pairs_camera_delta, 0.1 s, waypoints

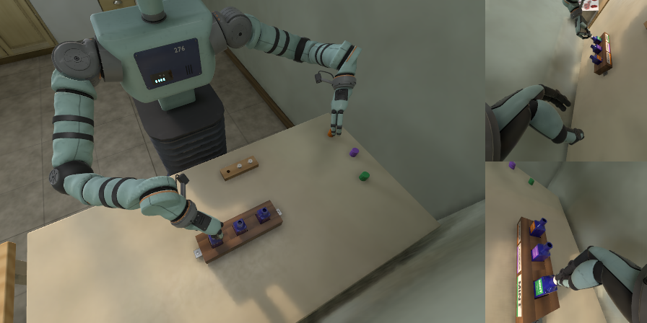R -79 190 604, 0 56 83, 93 30 -20, 0, tips 11 36 105, 19 37 104, 5 42 105. L 292 -106 700, 20 79 59, 33 -62 71, 45, tips 13 -10 105, 20 -68 106, 5 -68 105. Base. Camera 724, 1 -55 -83

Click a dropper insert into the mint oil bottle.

R: position x=+15 y=-53 z=+24 rotation rx=-8.8 ry=+9.9 rz=-8.2 grip=+21 thumb thumb_x=+1 thumb_y=-16 thumb_z=+0 index index_x=+1 index_y=+21 index_z=+2 middle middle_x=+1 middle_y=+17 middle_z=+1 | L: position x=+1 y=+2 z=-1 rotation rx=+0.2 ry=-0.1 rz=-0.2 grip=+1 thumb thumb_x=+0 thumb_y=+1 thumb_z=+0 index index_x=+0 index_y=-1 index_z=+0 middle middle_x=+0 middle_y=+0 middle_z=+0 | base forward=+1 left=-1 turn_left=+0.0
